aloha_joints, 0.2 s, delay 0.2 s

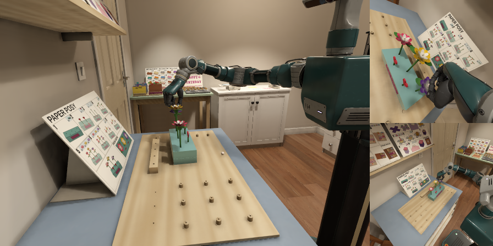R joints 79 54 -65 91 90 -69 -11, 602 -191 170, -1 0 -100, 71 71 0, 0, tips 18 40 105, 19 51 107, 6 43 72, -10 40 65, -21 39 58. Torso joints 617. Base. Camera 490 691 404, 7 -94 -32, -100 -7 -3
[1.371, 0.944, -1.135, 1.584, 1.576, -1.213, -0.195, 0.00, 0.018, 0.040, 0.105, 0.019, 0.051, 0.107, 0.006, 0.043, 0.072, -0.010, 0.040, 0.065, -0.021, 0.039, 0.058, 0.617, 0.000, 0.000, 0.000]

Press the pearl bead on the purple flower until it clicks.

[1.344, 0.946, -1.141, 1.581, 1.568, -1.191, -0.206, 0.00, 0.021, 0.061, 0.092, 0.023, 0.032, 0.093, 0.006, 0.043, 0.068, -0.010, 0.040, 0.060, -0.021, 0.039, 0.055, 0.616, 0.000, 0.000, 0.000]
